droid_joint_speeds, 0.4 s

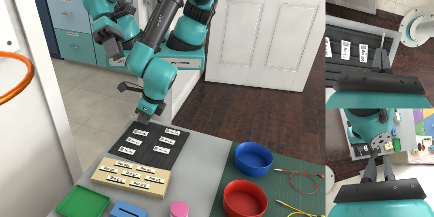R joints -21 24 125 36 -14 75, 560 -79 1007, 68 35 -65, 74 -31 60, 20. L joints -18 56 97 1 33 -91, 606 4 795, -10 -32 -94, -95 31 -1, 0. Camera 1285 112 1332, -81 -5 -59, -6 100 0

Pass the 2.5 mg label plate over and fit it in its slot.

[-0.01, 0.16, -0.10, -0.09, -0.05, 0.11, 0.79, 0.04, -0.15, 0.00, 0.29, -0.17, -0.48, 1.00]
